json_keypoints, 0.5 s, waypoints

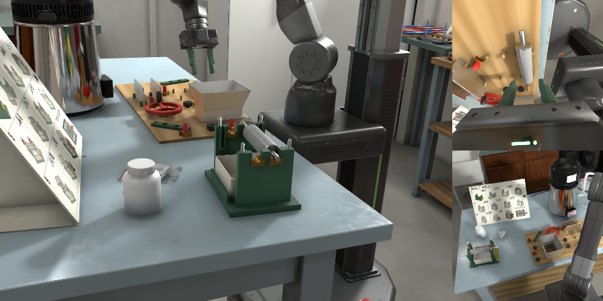R 312 -221 915, 0 47 -88, -100 0 0, 46. Base. Camera 823 1241 1256, -35 -86 -36, -93 37 3
{"arm": {"points": [312.4, -277.7, 1020.4, 345.5, -220.9, 914.7, 279.0, -221.0, 914.6]}, "base": [0.0, 0.0, 0.000]}

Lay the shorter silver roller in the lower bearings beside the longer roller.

{"arm": {"points": [314.8, -276.2, 968.4, 347.5, -220.0, 862.2, 281.0, -220.3, 862.4]}, "base": [0.1, 0.0, 0.000]}
